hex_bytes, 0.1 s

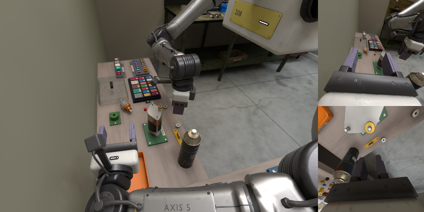R 85 406 420, 0 100 0, 16 0 99, 27. L -97 323 240, -15 0 99, 99 0 15, 62. Base. Camera 591, 2 69 73, 100 -3 0

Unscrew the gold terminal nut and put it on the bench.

8D08127888068038F2BAE800800800800800800572800800800
